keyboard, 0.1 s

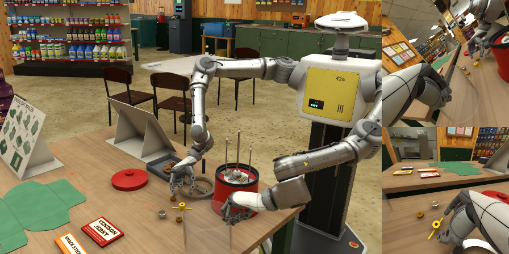R -35 731 1123, 8 85 -52, -99 0 -15, 29, tips 13 19 134, 16 82 135, 7 47 80, -11 43 71. L 126 658 848, -34 93 12, 88 36 -31, 0, tips 17 -43 133, 26 -58 135, 7 -56 135, -11 -47 60. Base. Camera 794, 0 37 93, 100 0 0

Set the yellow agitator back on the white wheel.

R> a2 f2 s2 x2 thumb 0 2 0 index 0 -3 0
